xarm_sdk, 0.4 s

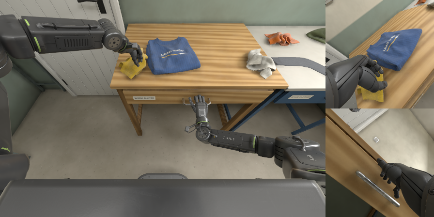R 532 -186 50, 82 0 -58, 58 -1 82, 0, tips 54 81 67, 20 67 88, 4 71 93, -11 66 89, -23 29 68. L 635 113 249, -4 -17 -98, -97 23 0, 20, tips 12 -23 104, 17 -56 105, 3 -56 105, -10 -56 102, -23 -57 92. Base. Head 0 57. Camera 123 0 639, 54 0 -84, 0 -100 0
right.set_servo_cartesian([532.4, -186.0, 50.5, 125.1, -0.2, 89.7])
right.set_gripper_position(0)
right.move_thumb(53.8, 80.7, 66.9)
right.move_index(19.6, 67.5, 88.1)
right.move_middle(3.8, 70.6, 93.2)
right.move_ring(-10.9, 66.2, 89.2)
right.move_little(-23.1, 29.4, 67.5)
left.set_servo_cartesian([635.3, 113.3, 249.1, -180.0, -10.0, -103.6])
left.set_gripper_position(210)
left.move_thumb(12.4, -23.1, 104.3)
left.move_index(17.5, -55.5, 104.9)
left.move_middle(3.2, -55.6, 105.5)
left.move_ring(-10.3, -55.7, 102.3)
left.move_little(-23.3, -57.0, 91.7)
base.move(0.0, 0.0, 0.0)
head.move(0.0, 57.3)

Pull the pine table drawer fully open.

right.set_servo_cartesian([534.7, -186.2, 33.5, 125.2, -0.2, 89.7])
right.move_thumb(54.1, 80.6, 66.9)
right.move_index(19.6, 67.8, 88.8)
right.move_middle(3.8, 70.6, 93.1)
right.move_ring(-10.8, 65.9, 89.0)
right.move_little(-21.6, 26.3, 65.5)
left.set_servo_cartesian([635.2, 113.3, 249.3, -180.0, -9.9, -103.6])
left.move_thumb(12.4, -23.0, 104.3)
left.move_index(17.5, -56.3, 104.9)
left.move_middle(3.5, -55.4, 105.4)
left.move_ring(-10.6, -55.2, 102.2)
left.move_little(-23.3, -57.1, 91.6)
base.move(0.2, 0.0, 0.0)
